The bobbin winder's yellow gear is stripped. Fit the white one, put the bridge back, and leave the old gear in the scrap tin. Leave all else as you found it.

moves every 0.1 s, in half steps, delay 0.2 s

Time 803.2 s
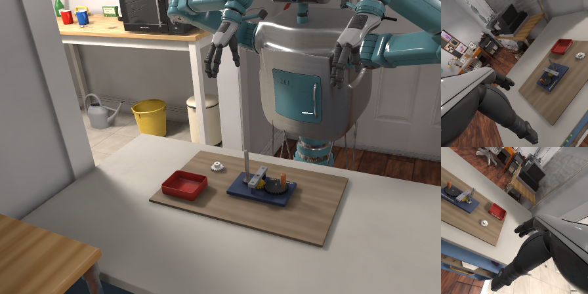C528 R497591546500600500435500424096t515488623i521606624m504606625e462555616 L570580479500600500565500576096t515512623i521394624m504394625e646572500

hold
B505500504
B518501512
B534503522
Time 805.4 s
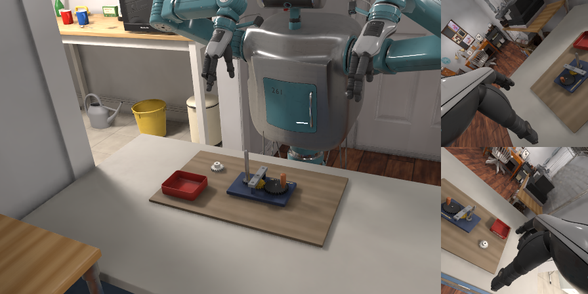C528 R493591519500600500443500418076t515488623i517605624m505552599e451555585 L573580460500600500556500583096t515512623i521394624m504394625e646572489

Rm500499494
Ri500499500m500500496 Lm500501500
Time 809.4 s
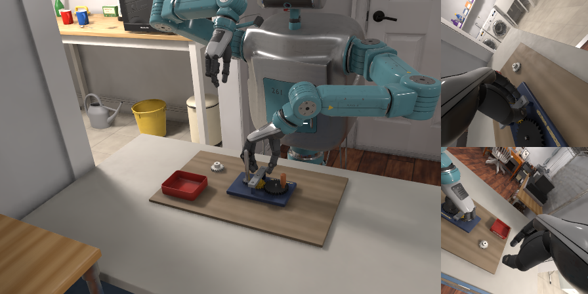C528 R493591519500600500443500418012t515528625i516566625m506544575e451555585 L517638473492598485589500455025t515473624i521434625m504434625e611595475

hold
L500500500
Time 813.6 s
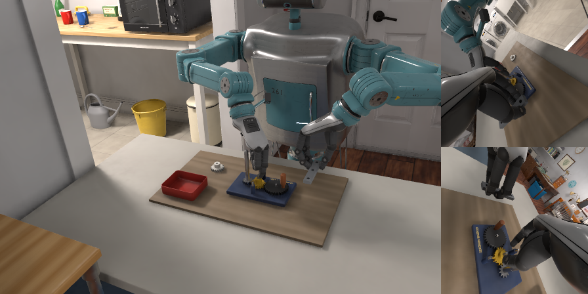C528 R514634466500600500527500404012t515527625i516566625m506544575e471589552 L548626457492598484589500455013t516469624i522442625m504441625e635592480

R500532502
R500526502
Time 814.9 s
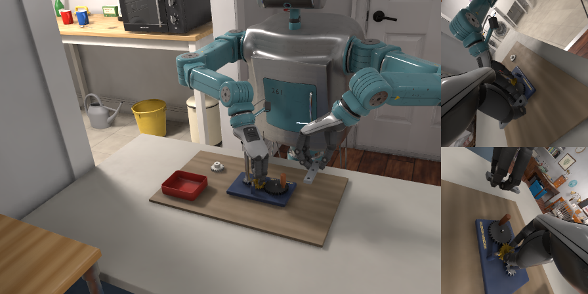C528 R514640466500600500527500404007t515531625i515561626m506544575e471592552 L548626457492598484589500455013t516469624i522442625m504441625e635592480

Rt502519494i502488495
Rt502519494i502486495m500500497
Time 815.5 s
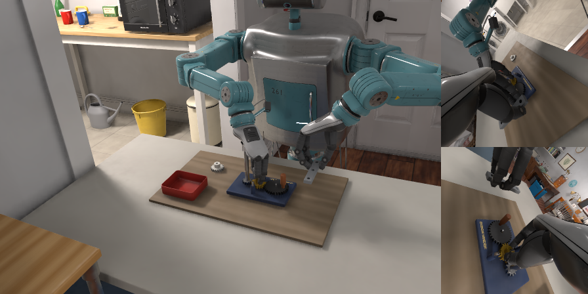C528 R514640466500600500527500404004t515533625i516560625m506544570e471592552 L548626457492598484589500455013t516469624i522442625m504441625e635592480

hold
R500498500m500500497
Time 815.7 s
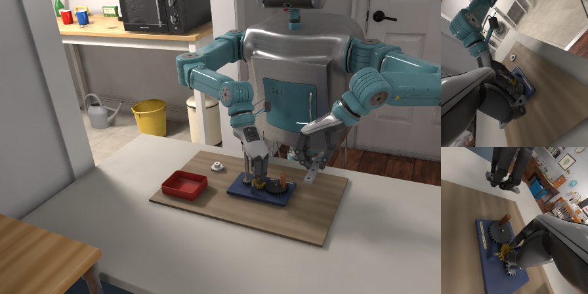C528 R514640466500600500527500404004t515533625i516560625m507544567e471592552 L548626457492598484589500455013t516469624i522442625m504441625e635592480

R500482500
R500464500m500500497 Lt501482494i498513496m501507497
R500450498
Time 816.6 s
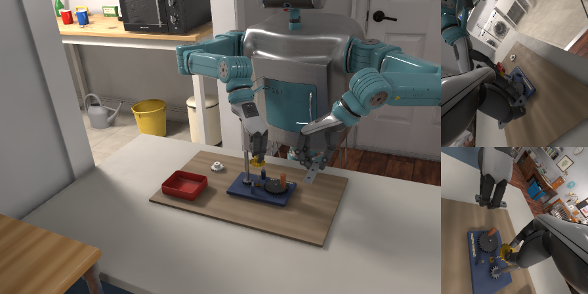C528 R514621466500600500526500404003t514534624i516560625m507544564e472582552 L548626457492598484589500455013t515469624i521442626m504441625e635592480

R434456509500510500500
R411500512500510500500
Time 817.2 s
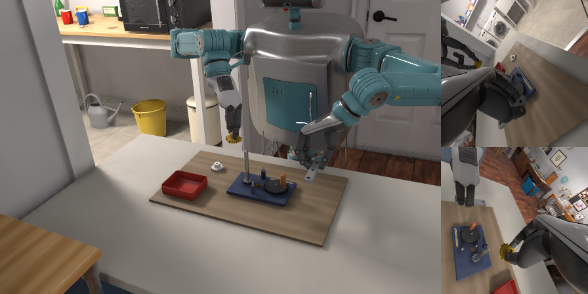C528 R495610468500600500518500402003t514534624i516560625m507544564e463576559 L548626457492598485589500455013t515469624i521442626m504441625e635592480

R415564511502508500500
R424568511500508500500
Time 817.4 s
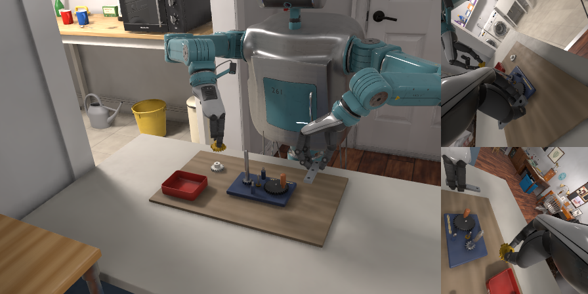C528 R485616470500600500516500401004t515534625i516561625m507545563e458579562 L548626457492598484589500455013t515469624i521442626m504441625e635592480

R437570508500508500500
R460560505
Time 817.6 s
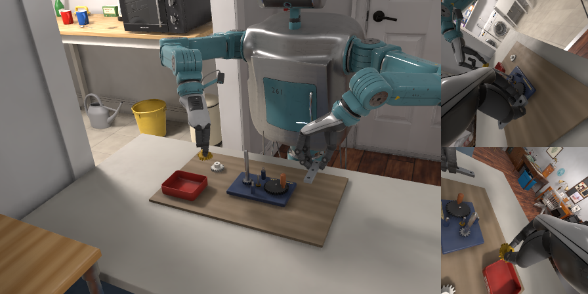C528 R479621471500600501514501401004t515534625i516561625m507545563e457581564 L548626457492598484589500455013t515469624i521442626m504441625e635592480

R481544502500504502500
R494524501
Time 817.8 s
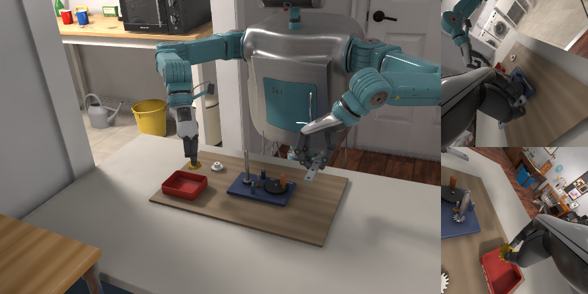C528 R471630472500600501510501401004t515534625i515561625m507545563e453587566 L548626457492598484589500455013t515469624i521442626m504441625e635592480

hold
R502500500
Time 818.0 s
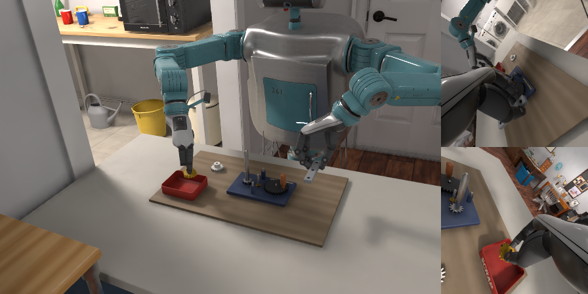C528 R469634472500600500509500400004t515534625i516561625m507545563e453588567 L548626457492598484589500455013t515469624i521442626m504441625e635592480

hold
hold
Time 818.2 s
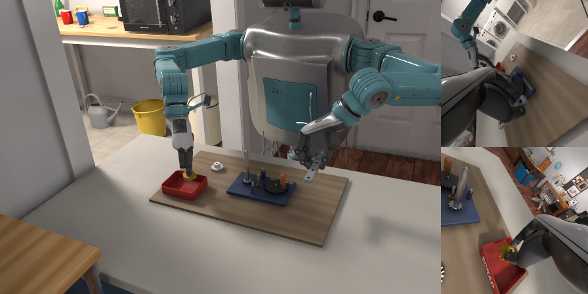C528 R469634472500600500509500400004t515534625i516561625m507545563e453588567 L548626457492598484589500455013t515469624i521442626m504441625e635592480

hold
R500518500
R500538500
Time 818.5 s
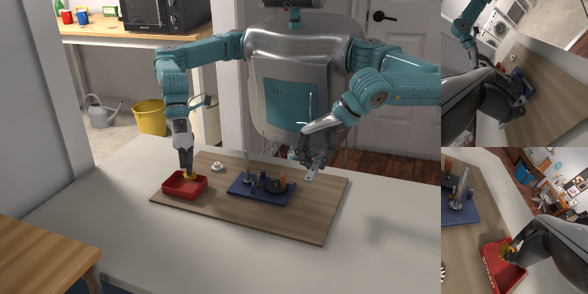C528 R469634472499600500509500400004t515534625i515561625m507545563e453588567 L548626457492598484589500455013t515469624i521442626m504441625e635592480

R500548500
R500540500
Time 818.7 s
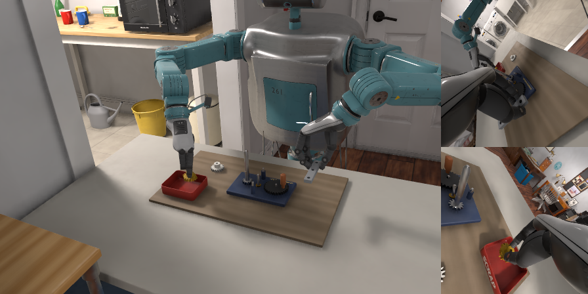C528 R469638472500600500509500400004t515534625i515561625m507545563e452590567 L548626457492598484589500455013t515469624i521442626m504441625e635592480

R500526500
hold
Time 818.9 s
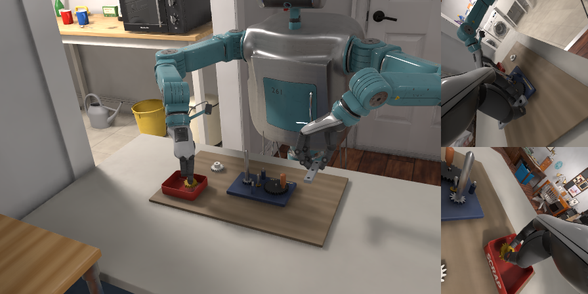C528 R469641472500600500509500400004t515534625i515561625m507545563e452591567 L548626457492598484589500455013t515469624i521442626m504441625e635592480

hold
hold
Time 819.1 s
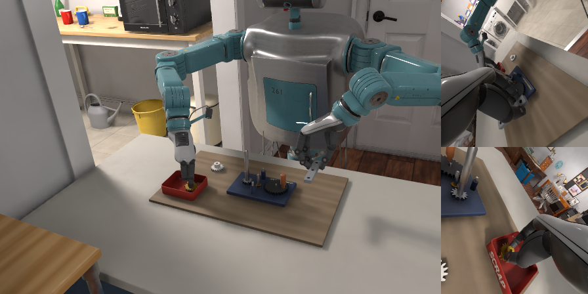C528 R469644472500600500509500400004t515534625i516561625m507545563e452593567 L548626457492598484589500455013t515469624i521442626m504441625e635592480

Rt502508498i501493498
Rt500499500i500499500
Ri500501500
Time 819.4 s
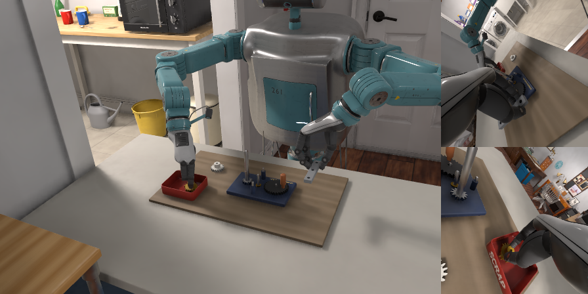C528 R469644472500600500509500400004t515534625i515561625m507545563e452593567 L548626457492598484589500455013t515469624i521442626m504441625e635592480

Rt500499500i500501500
Rt500499500i500502500
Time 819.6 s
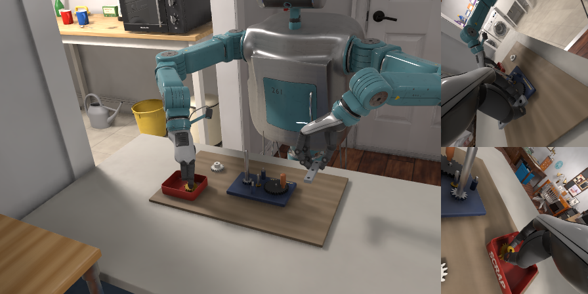C528 R469644472500600500509500400006t514532625i515562625m507545563e452593567 L548626457492598484589500455013t515469624i521442626m504441625e635592480

Rt500498500i500503500
Rt501494500i500505500m500498503
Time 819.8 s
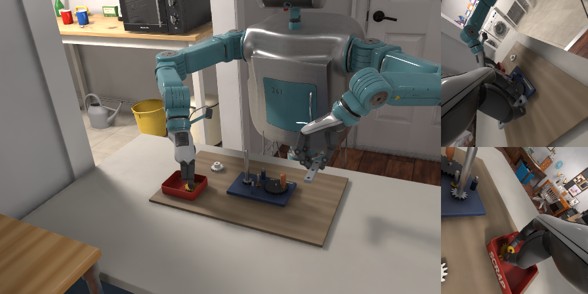C528 R469644472500600500509500400008t514532625i515563625m507545563e452593567 L548626457492598484589500455013t515469624i521442626m504441625e635592480

Rt501495500i500503500m500499503
Rt501497500i500501500m500499509
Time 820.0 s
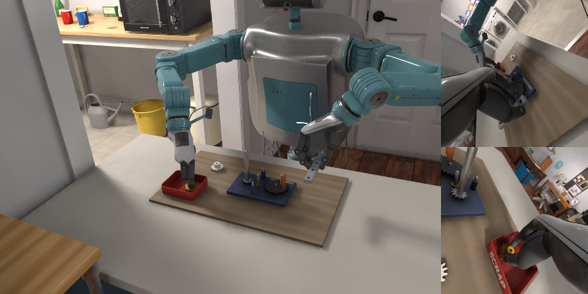C528 R469644472500600500509500400011t514530625i515565625m507545563e452593567 L548626457492598484589500455013t515469624i521442626m504441625e635592480

Rt500500499m500499507
R500490500m500498504
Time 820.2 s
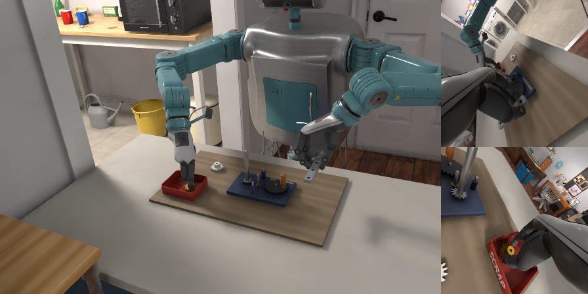C528 R469644472500600500509500400014t515527625i515567625m507544567e452593567 L548626457492598484589500455013t515469624i521442626m504441625e635592480

R500472500m499500502
R501448502m499500502
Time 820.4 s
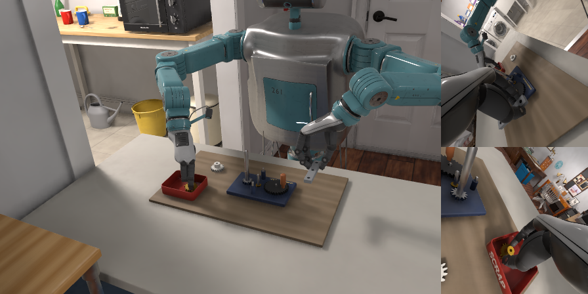C528 R469643472500600500509500400012t515527624i515567625m507543571e452593567 L548626457492598484589500455013t515469624i521442626m504441625e635592480

R503426505500498500500
R514426520500496498500m500501502
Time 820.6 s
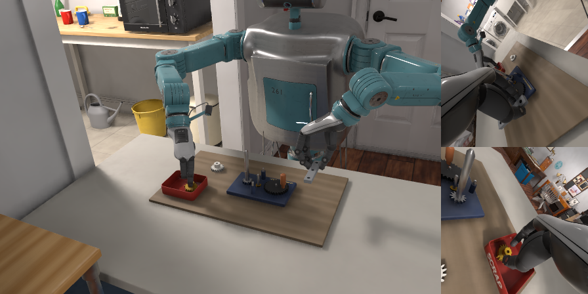C528 R469638472499600500509500400012t515527624i515567625m506543572e452590567 L548626457492598484589500455013t515469624i521442626m504441625e635592480

R534444547500494498500
R550476569500492500500
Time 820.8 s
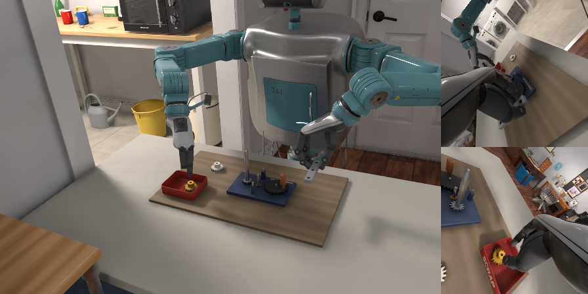C528 R470631473500600500510500400012t515527624i516567625m506542573e452588567 L548626457492598484589500455013t515469624i521442626m504441625e635592480

R556506579500492500500
R554532576e469500544
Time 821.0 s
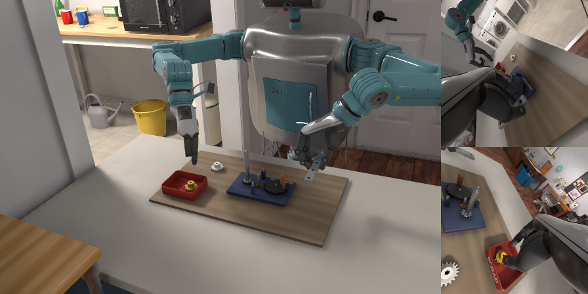C528 R474627479500600500512500401013t515527624i516567625m506543574e450585570 L548626457492598485589500455013t515469624i521442626m504441625e635592480

R549546571502494499500
R537546552
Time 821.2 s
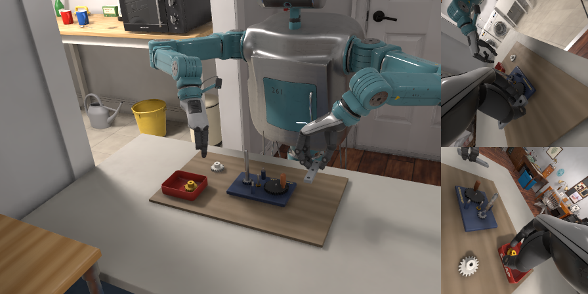C528 R481629489500600499515499401013t515527624i516567625m506543574e444584578 L548626457492598485589500455013t515469624i521442626m504441625e635592480

R520542527
R508532510500498500500
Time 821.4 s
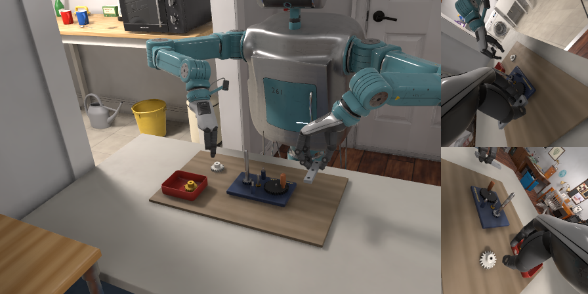C528 R485633494500600500517500401013t515527624i516567625m506543574e443585579 L548626457492599485589500455013t515469624i521442626m504441625e635592480

hold
hold
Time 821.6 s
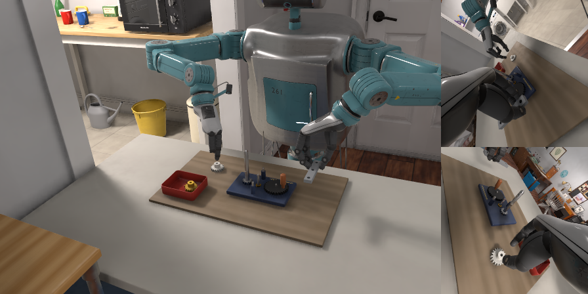C528 R486638496500600500517500402013t515527624i516567625m506543574e442588581 L548626457492598485589500455013t515469624i521442626m504441625e635592480

hold
R500514498
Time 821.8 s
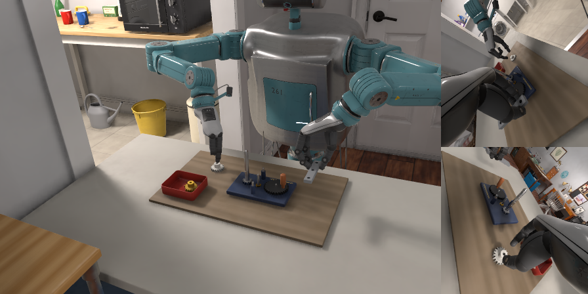C528 R486638496500600500518500402013t515527624i516567625m506543574e442588581 L548626457492598484589500455013t515469624i521442626m504441625e635592480

R500526498
R500530500
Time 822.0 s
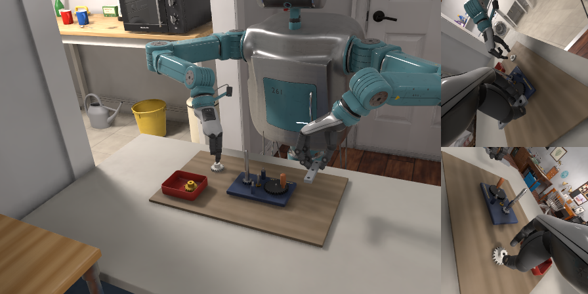C528 R487639496500600500518500402013t515527624i516567625m506543574e442588581 L548626457492598484589500455013t515469624i521442626m504441625e635592480

R500526500
R500518500
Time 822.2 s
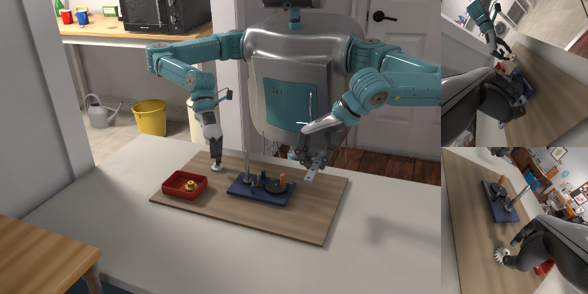C528 R486642496500600500518500402013t515527624i516567625m506543574e442589581 L548626457492598484589500455013t515469624i521442626m504441625e635592480

hold
hold
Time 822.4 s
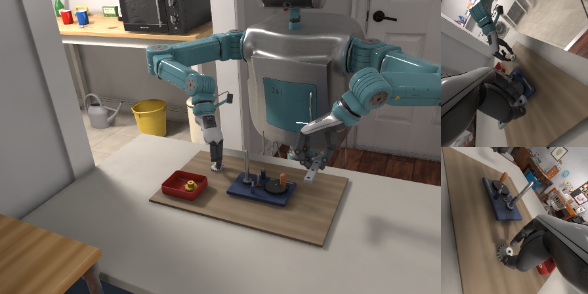C528 R486644496500600500518500402013t515527624i516567625m506543574e442591581 L548626457492598484589500455013t515469624i521442626m504441625e635592480

hold
Rt500504500i500495500
hold
Ri500495500
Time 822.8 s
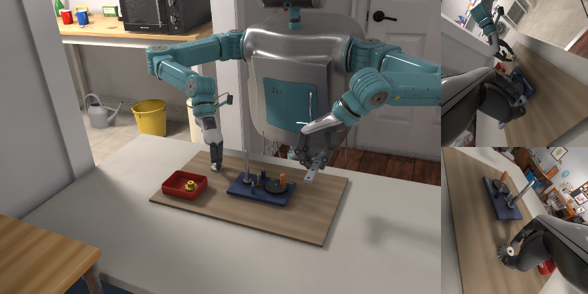C528 R486645496500600500518500402013t515527624i516567625m506543574e442591581 L548626457492598484589500455013t515469624i521442626m504441625e635592480

Rt500503500i500495500
Rt500503500i500494500
